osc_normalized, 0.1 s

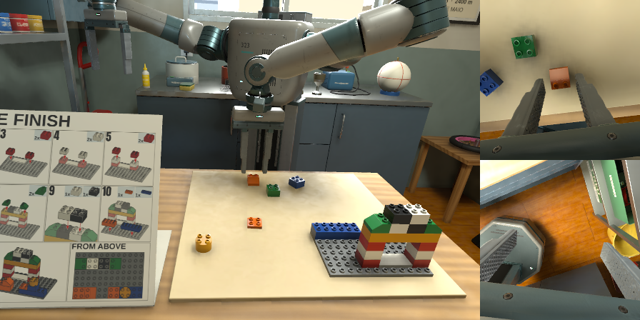R 484 -360 271, 0 0 -100, 0 -100 0, 128. L 499 159 57, 0 0 -100, 51 -86 0, 47. Base. Camera 1198 438 399, -83 -39 -39, -44 90 5

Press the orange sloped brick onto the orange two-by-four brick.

[0.000, 0.000, 0.000, 0.000, 0.000, 0.000, -1.00, 0.000, 0.000, 0.000, 0.000, 0.000, 0.000, 0.27, 0.000, 0.000, 0.000]
